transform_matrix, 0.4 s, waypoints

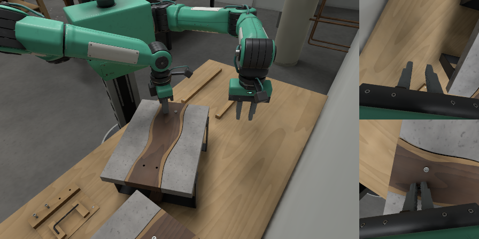R 505 4 942, 0 0 -100, 96 -28 0, 8. L 730 168 993, 0 0 -100, -66 -75 -1, 26. Base. Camera 1068 -246 1471, -63 34 -69, 52 85 -5
right matrix: 0.278 0.960 0.000 0.505 0.960 -0.278 0.005 0.004 0.005 -0.002 -1.000 0.942; gripper: 0.008
left matrix: 0.749 -0.663 0.004 0.730 -0.663 -0.749 0.004 0.168 0.000 -0.005 -1.000 0.993; gripper: 0.026
base: 0.000 0.000 0.000

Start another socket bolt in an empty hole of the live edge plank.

right matrix: 0.929 0.371 -0.003 0.503 0.371 -0.929 -0.002 0.004 -0.003 0.001 -1.000 0.943; gripper: 0.000
left matrix: 0.749 -0.663 0.004 0.730 -0.663 -0.749 0.005 0.168 -0.001 -0.006 -1.000 0.993
